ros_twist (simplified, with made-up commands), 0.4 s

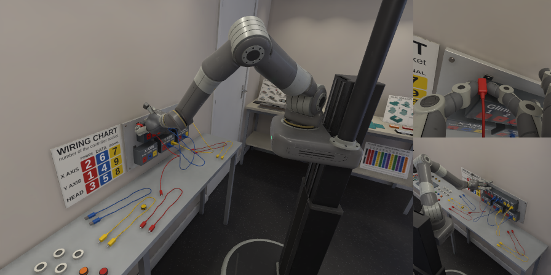R 762 24 1129, 85 -37 -37, -23 -90 37, 10, tips 0 -18 175, 30 99 175, 0 16 178, -30 94 176. Base. Camera 250 907 1523, 19 -89 -41, -97 -23 6

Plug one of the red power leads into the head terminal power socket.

twist: {linear: {x: -0.095, y: -0.009, z: 0.038}, angular: {x: 0.01, y: 0.06, z: -0.04}}
gripper: {position: 0.000}
thumb: {thumb_x: 0.000, thumb_y: 0.061, thumb_z: -0.036}
index: {index_x: 0.000, index_y: 0.006, index_z: -0.006}
middle: {middle_x: 0.000, middle_y: -0.089, middle_z: -0.060}
ring: {ring_x: 0.000, ring_y: 0.011, ring_z: -0.006}
cmd_vel: {linear: {x: 0.000, y: 0.000}, angular: {z: 0.000}}
